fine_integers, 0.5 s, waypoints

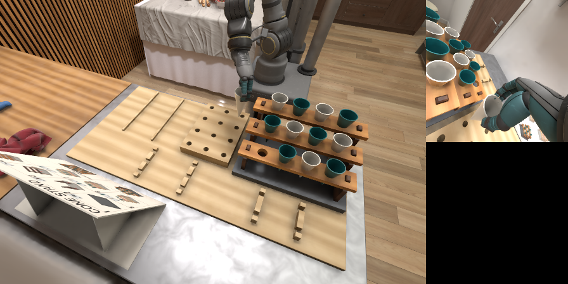R 446 -18 248, -1 1 -100, 88 47 0, 40, tips 13 11 105, 18 64 106, 4 64 105. Base. Camera 955 96 636, -59 -24 -77, -39 92 1
44582,-1804,24829,-16163,-26819,-11,4020,1262,1119,10469,1768,6402,10554,376,6395,10523,0,0,0

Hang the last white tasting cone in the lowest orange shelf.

51545,7107,25004,-16207,-26863,-109,2571,1302,2211,10369,1790,5582,10431,394,6011,10442,4,4,0
